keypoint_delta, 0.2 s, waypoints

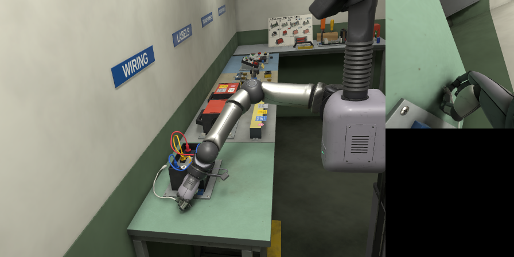R -107 672 896, -32 90 29, -51 10 -86, 1, tips 15 28 89, 16 47 91, 5 36 56, -9 34 51. Base. Camera 1523, -5 40 91, 99 12 0

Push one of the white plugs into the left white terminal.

R500500500497501496502500504t501514493i503486490m500500498r500500498 B500500500
